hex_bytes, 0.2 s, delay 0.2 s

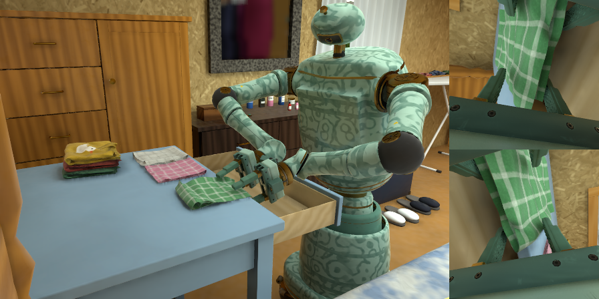R -5 391 912, -76 31 -57, -27 -95 -15, 60. L 39 392 830, -87 31 -38, 27 95 15, 60. Base. Camera 1204, 0 30 95, 100 1 0

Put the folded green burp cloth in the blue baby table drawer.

8097F47AF80980180380E8048087BB80080080080F800800800
